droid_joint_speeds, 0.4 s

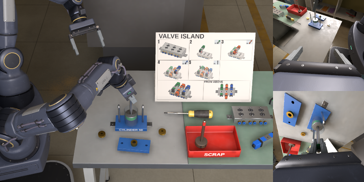R joints 28 40 64 104 -72 61 47, 518 -113 944, 40 10 -91, -25 97 0, 11. L joints 22 11 1 109 33 65 59, 410 210 979, 16 -74 -65, -98 -16 -6, 110. Torso joints 453. Base. Camera 245 -1216 2037, 19 71 -68, 97 -26 0

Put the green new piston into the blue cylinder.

[-0.02, 0.08, -0.12, 0.08, -0.16, -0.11, 0.13, 0.63, 0.00, 0.00, 0.00, 0.00, 0.00, 0.00, 0.00, 0.00, -0.002, 0.000, 0.000, 0.000]
